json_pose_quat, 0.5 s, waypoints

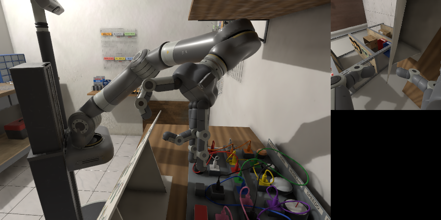R 210 -530 1161, -77 -6 -63, 60 -37 -71, 46, tips 0 -36 158, 30 124 157, 0 33 160, -30 125 157. Base. Camera 87 -882 1336, 37 87 -34, 92 -39 0
{"arm": {"position": [0.210, -0.530, 1.161], "rotation": [0.219, -0.741, -0.516, 0.370], "gripper": 0.046, "thumb": [0.000, -0.036, 0.158], "index": [0.030, 0.124, 0.157], "middle": [0.000, 0.033, 0.160], "ring": [-0.030, 0.125, 0.157]}, "base": [0.000, 0.000, 0.000]}

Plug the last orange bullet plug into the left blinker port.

{"arm": {"position": [0.208, -0.532, 1.158], "rotation": [0.218, -0.739, -0.517, 0.372]}}
